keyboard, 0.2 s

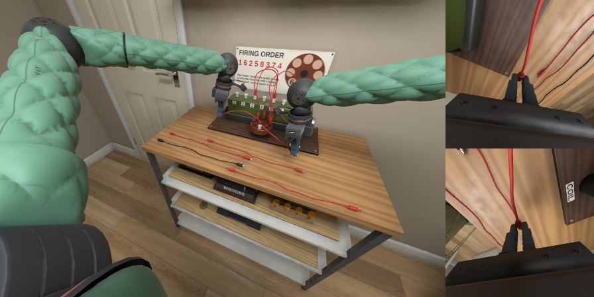R 268 386 454, 13 99 -10, 61 0 79, 10. L -14 353 691, -15 99 2, -17 0 -98, 10. Base. Camera 1305, 0 64 77, 100 0 0

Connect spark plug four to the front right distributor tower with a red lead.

R> a8 r11 w23 i5 e3 j5 x10 L> d21 r20 w34 k1 q3 l7 x10
